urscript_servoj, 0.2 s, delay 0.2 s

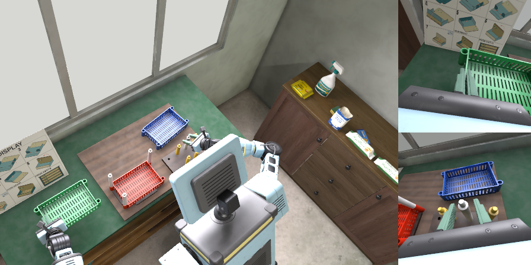R joints 74 59 -55 124 -148 63 53, 571 -253 941, 79 16 -59, 19 -98 0, 42. L joints 101 83 -83 94 68 -27 -156, 609 544 960, 83 -1 -56, -1 -100 1, 2. Torso joints 408. Base. Camera -17 516 2545, 31 -44 -84, -64 -75 16
servoj([1.2997, 1.0330, -0.9515, 2.1663, -2.5912, 1.0948, 0.9233]) # right
rq_move(158) # right
servoj([1.7639, 1.4437, -1.4556, 1.6446, 1.1851, -0.4784, -2.7226]) # left
rq_move(250) # left
set_torso([0.408])
set_base([0.000, 0.000, 0.0000])

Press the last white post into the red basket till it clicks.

servoj([1.2974, 1.0313, -0.9525, 2.1652, -2.5949, 1.0947, 0.9243]) # right
rq_move(251) # right
servoj([1.7637, 1.4444, -1.4557, 1.6446, 1.1886, -0.4771, -2.7235]) # left
rq_move(255) # left
set_base([0.000, 0.000, 0.0001])
